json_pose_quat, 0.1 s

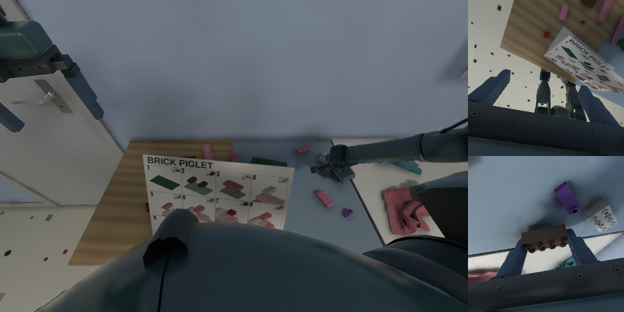R 397 -552 790, 14 -52 -84, 99 6 12, 63. L 407 199 1224, 0 0 -100, 0 -100 0, 110. Base. Head -15 50. Camera 104 -20 1405, 62 -17 -77, -26 -97 0
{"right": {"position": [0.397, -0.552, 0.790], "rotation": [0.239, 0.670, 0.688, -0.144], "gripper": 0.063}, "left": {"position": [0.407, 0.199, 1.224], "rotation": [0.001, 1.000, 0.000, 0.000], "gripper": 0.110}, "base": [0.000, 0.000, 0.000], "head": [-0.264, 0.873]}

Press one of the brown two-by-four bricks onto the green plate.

{"right": {"position": [0.396, -0.551, 0.794], "rotation": [0.243, 0.719, 0.645, -0.091], "gripper": 0.053}, "head": [-0.261, 0.870]}
